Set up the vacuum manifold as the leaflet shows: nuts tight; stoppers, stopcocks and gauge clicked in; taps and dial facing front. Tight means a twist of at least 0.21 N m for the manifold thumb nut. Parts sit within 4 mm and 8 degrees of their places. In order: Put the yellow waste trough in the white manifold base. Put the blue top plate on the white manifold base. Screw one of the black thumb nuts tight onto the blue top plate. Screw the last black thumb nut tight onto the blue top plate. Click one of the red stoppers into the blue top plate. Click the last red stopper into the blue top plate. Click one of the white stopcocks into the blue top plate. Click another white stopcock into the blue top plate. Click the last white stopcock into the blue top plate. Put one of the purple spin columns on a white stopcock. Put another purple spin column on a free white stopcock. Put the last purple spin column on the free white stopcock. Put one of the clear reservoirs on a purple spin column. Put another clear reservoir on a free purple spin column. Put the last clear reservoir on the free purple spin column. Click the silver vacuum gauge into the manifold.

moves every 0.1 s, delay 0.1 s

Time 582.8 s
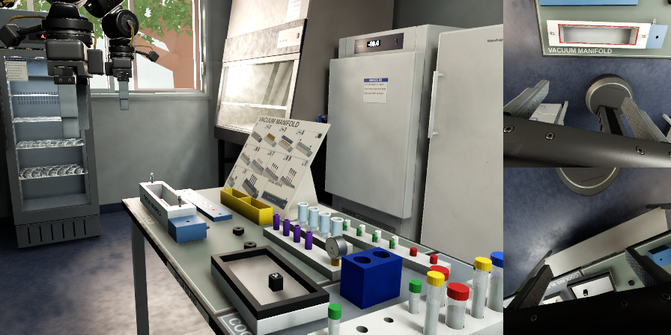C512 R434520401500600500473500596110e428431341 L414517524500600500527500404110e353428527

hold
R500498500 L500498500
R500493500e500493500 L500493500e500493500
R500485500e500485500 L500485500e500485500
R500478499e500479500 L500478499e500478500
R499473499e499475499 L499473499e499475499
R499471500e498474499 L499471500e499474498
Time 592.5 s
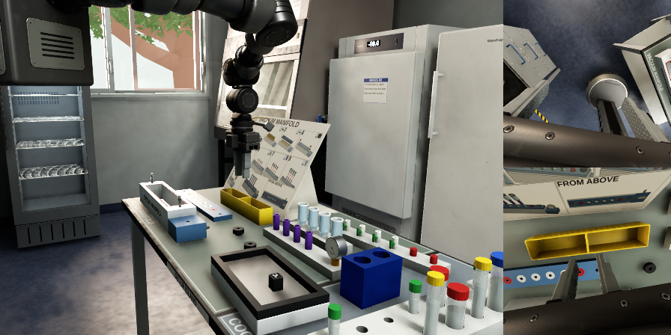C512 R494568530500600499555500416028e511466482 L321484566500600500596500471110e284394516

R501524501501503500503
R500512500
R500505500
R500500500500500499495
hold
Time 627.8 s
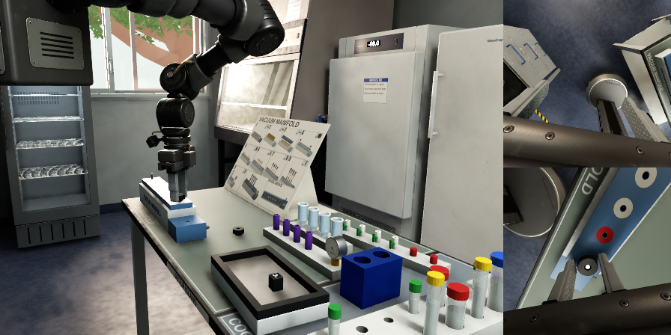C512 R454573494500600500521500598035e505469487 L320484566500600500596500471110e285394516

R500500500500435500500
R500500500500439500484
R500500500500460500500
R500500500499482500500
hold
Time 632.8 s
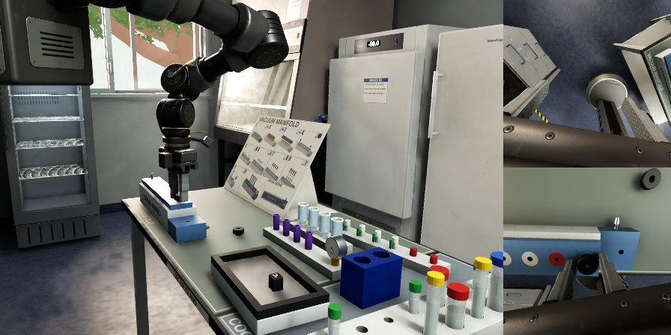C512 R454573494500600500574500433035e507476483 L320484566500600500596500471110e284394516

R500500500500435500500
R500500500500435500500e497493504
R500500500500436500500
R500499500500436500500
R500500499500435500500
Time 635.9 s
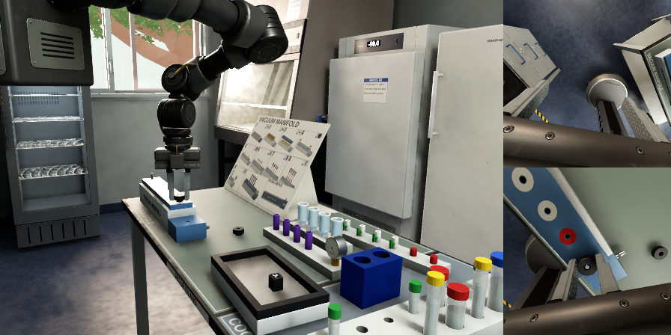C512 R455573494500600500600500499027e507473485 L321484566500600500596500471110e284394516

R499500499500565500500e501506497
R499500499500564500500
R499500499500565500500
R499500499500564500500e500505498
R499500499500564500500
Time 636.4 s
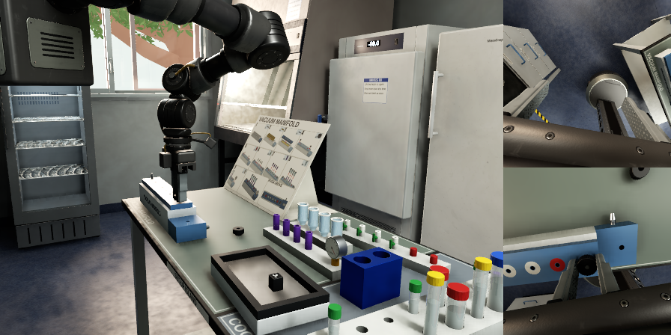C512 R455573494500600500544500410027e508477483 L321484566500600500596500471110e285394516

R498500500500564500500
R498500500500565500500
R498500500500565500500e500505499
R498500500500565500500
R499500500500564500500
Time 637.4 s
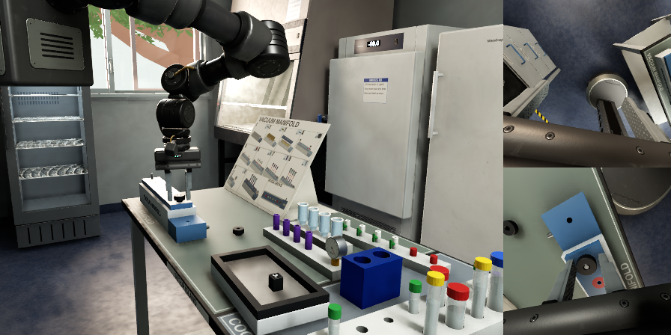C512 R454573494500600500403500476035e509482480 L320484566500600500596500471110e285394516

R500500500500476500500e500495502
R500500500500453500500
R500500500500439500500
R500500500500435500500e500493503
R500500500500435500500
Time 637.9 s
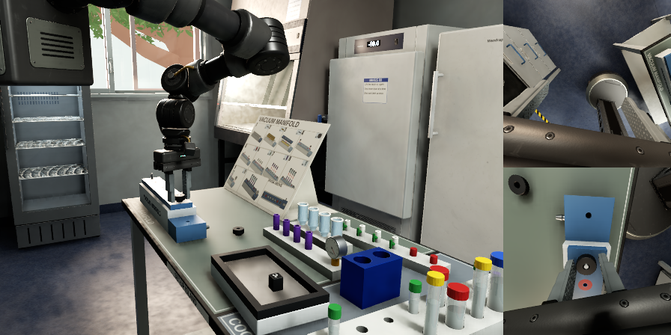C512 R454573494500600500435500424035e508480481 L320484566500600500596500471110e284394516

R500500500500435500500
R500500500500435500500
R500499500500436500500e498493504
R500499500500435500500
R500500500500435500500
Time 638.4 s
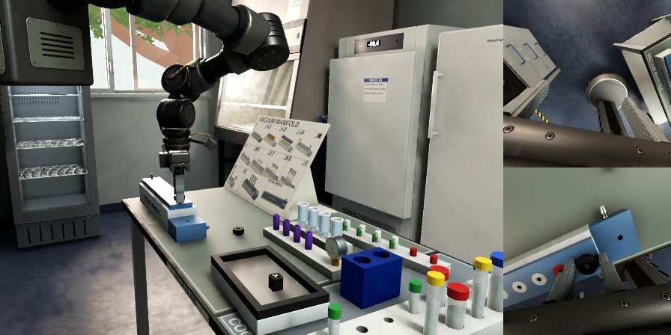C512 R454573494500600500539500408035e508477482 L321484566500600500596500471110e284394516

R500500500500435500500e498493504
R500500500500436500500
R500500500500436500500
R500500500500436500500
R500499500500435500500e498492504
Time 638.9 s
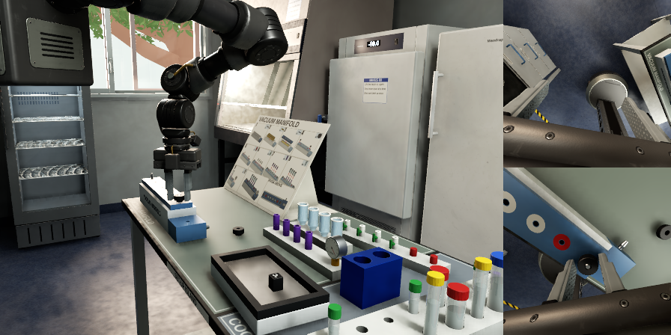C512 R454573494500600500600500493035e507474484 L320484566500600500596500471110e284394516

R500499500500435500500
R500500499500436500500
R500500499500435500500e498493504
R500500500500435500500
R500500500500435500500
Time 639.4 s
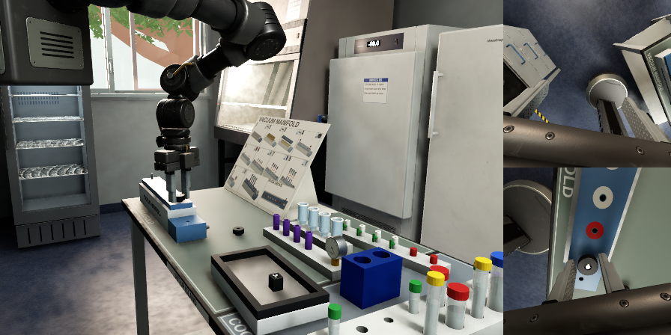C512 R454573494500600500552500586035e505471486 L320484566500600500596500471110e284394516

R500500499500436500500
R500499500500436500500e497492504
R500500500500436500500
R500500500499439500481
R500500500499459500500
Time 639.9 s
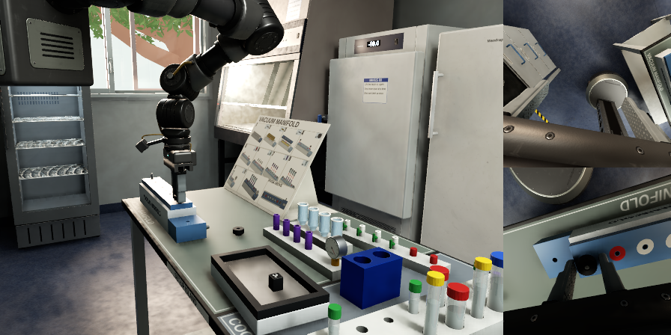C512 R454573494500600500448500585035e504468488 L321484566500600500596500471110e285394516

hold
hold
hold
hold
R500500501501524500500e502500499
R500500500501549500500
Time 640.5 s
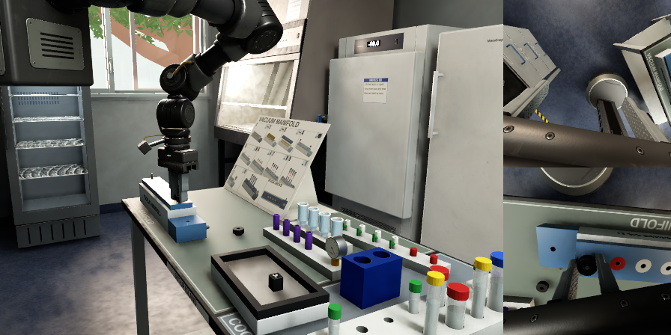C512 R454573494500600500428501569027e503467489 L321484566500600500596500471110e285394516

R500500500501563500500
R500500500501565500500
R500500500501565500500e505505496
R500500500501565500500
R500500500501564500500
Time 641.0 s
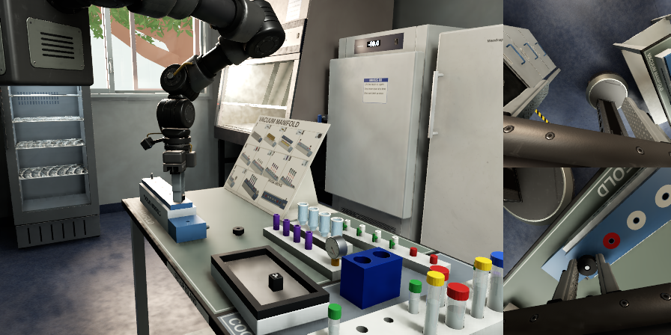C512 R454573494500600499516501599027e505470487 L321484566500600500596500471110e284394516

R500500500501564500500
R500500499501564500500e501505497
R500500499501565500500
R500500499500565499500
R499500499500565499500
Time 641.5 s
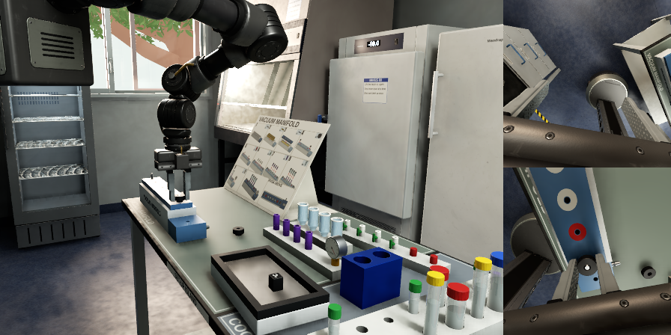C512 R455573494499600500595501531027e507473485 L321484566500600500596500471110e285394516

R499500499500565500500
R499500499500565500500e500505498
R499500499500564500500
R499500499500564500500
R499500499500564500500
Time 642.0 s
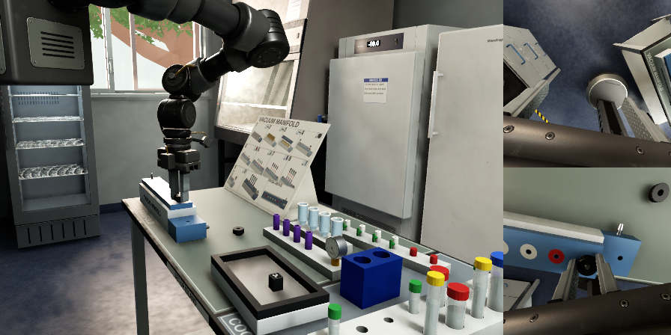C512 R455574494500600500571500429027e508476483 L321484566500600500596500471110e284394516

R498500499500565500500e500505499
R498500499500565500500
R498500500500565500500
R498500500500565500500
R498500500500565501500e500504498
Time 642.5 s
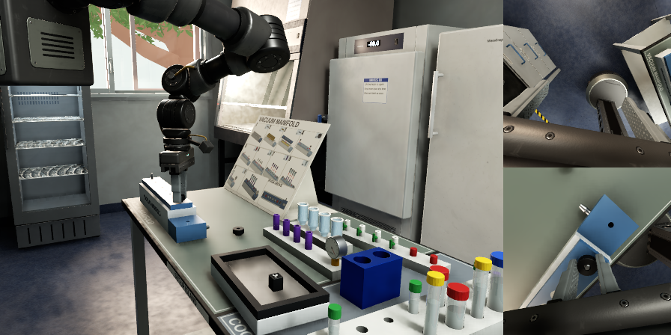C512 R455574494500600500469500405027e508479482 L321484566500600500596500471110e284394516

R498500500500565501500
R499500500500562501500
R499500500500541500500
R499500499500520500500
hold
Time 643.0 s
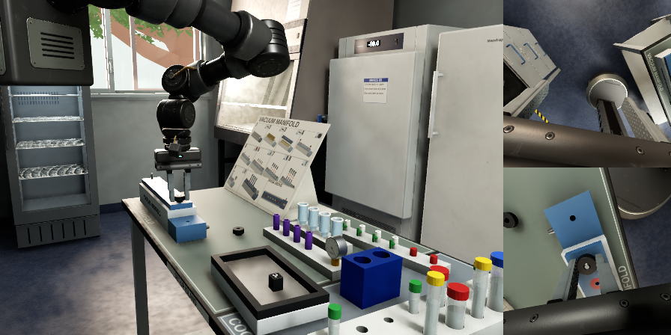C512 R455574494500600500404500471027e509481480 L320484566500600500596500471110e284394516

hold
hold
R499500499500502500515
hold
hold
hold
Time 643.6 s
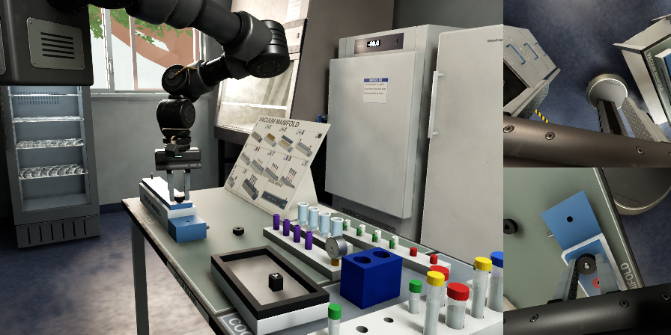C512 R454574494500600500403500475032e509482480 L321484566500600500596500471110e284394516

R500500500500500500500
R501500500
R501494500e502491502
R501483499e500478507
R505475499500490500500e504470505
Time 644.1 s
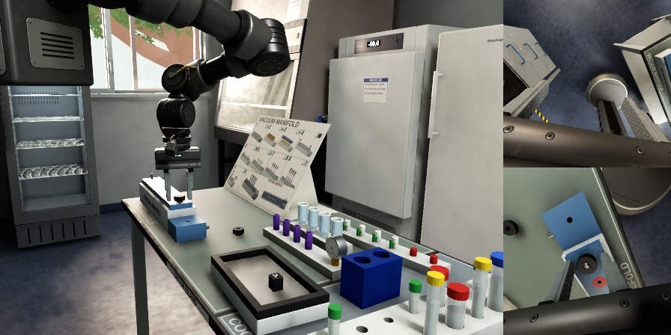C512 R455572494500600500403500476041e509481480 L321484566500600500596500471110e284394516

R513474496500474500500e512470496
R522480495499460500500e519478486
R527490493499452500500e521487480
R529497493500448500500e520493477
R529500493500447500500e520494476
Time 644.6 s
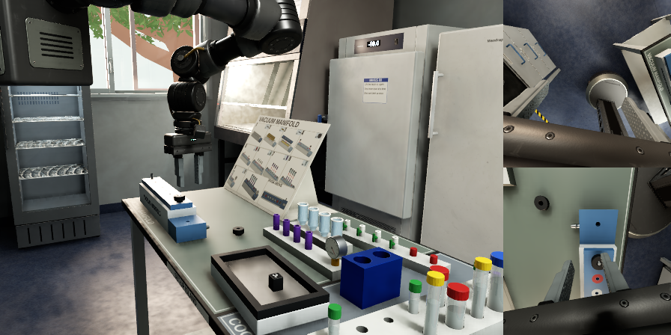C512 R463563492500600500430500429041e515469477 L320484566500600500596500471110e284394516

R529500493500446500504e519494475
R529500493500447500500e518492475
R528500493500447500500e517493475
R529500494500446500500
R529504493500446500500
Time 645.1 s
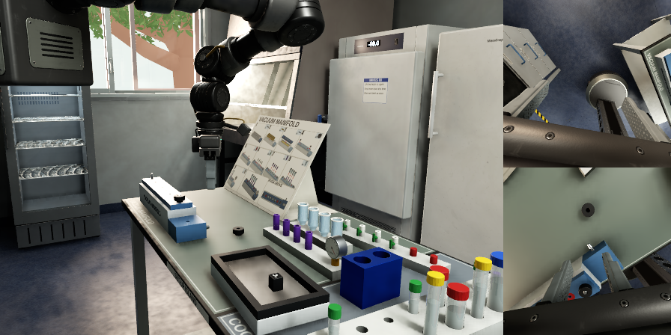C512 R477563488500600500513500401045e524466465 L320484566500600500596500471110e284394516

R529509493500447500500
R527519493500450500500
R523530495501457500500e505512485
R517538496501467500503e501515493
R511541497501479500500e498520497
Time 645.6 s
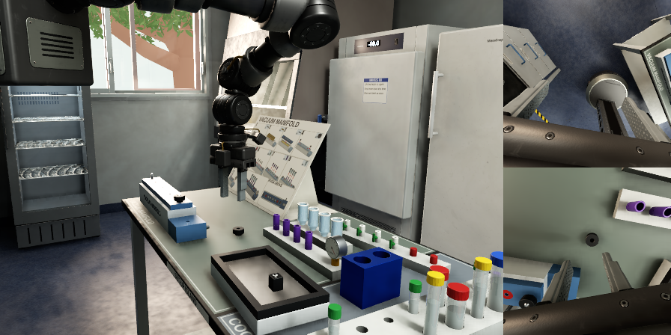C512 R490572485500600500581500441045e530468454 L321483566500600500596500471110e284394516

R506536498500489500500
R503527500500495499496
R500517500
hold
R500502499501501500506
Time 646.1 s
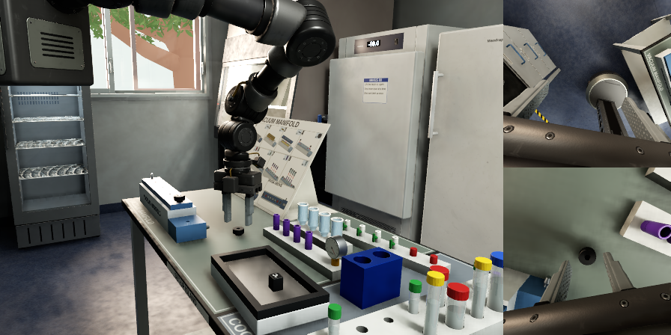C512 R492586485500600500589499455048e528476455 L321484566500600500596500471110e284394516

hold
hold
hold
hold
R500506501
R500513501
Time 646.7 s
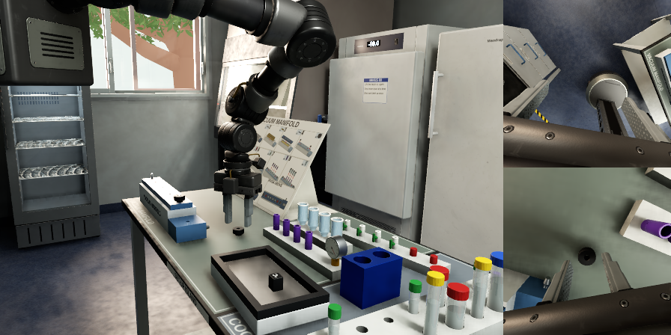C512 R492586485500600500589500454044e528477454 L321484566500600500596500471110e284394516

R500516501
R500514500
R500508500
hold
hold
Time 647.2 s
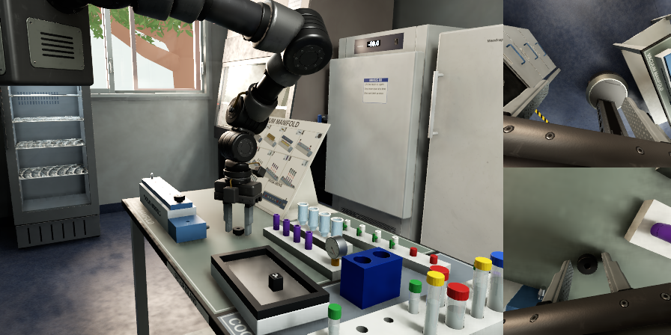C512 R493592485500600500589500454044e527480455 L321484566500600500596500471110e284394516

R500500500500499500474
hold
hold
hold
hold
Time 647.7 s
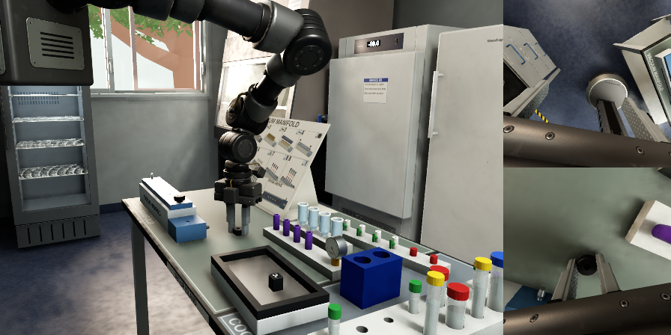C512 R493593485500600500589500455027e527480455 L321484566500600500596500471110e284394516

hold
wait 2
R500488500
R500475500
R499459501
R497450502500498500500e508468497
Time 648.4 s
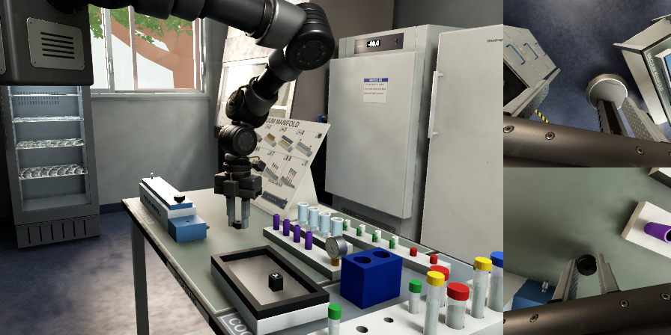C512 R493586485500600501589500455027e528478454 L321484566500600500596500471110e284394516

R492446509499492500500
R486448515499485500500
R477458525499477500500
R471469532499470500500
R467482537499466500500
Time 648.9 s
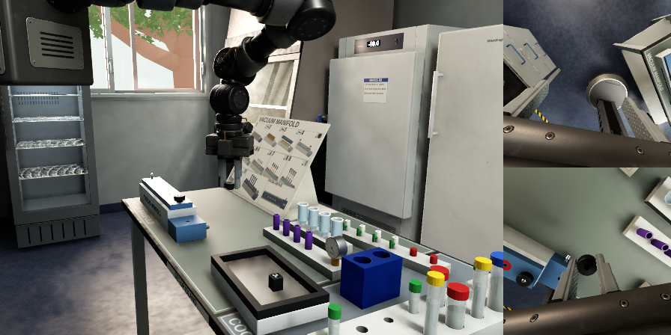C512 R486563492500600501597500477027e528463458 L321483566500600500596500471110e285394516

R467491537500465500500e470491545
R466497537500465500500
R466499537500466500500
R466500536500466500500
R467500536501466500500
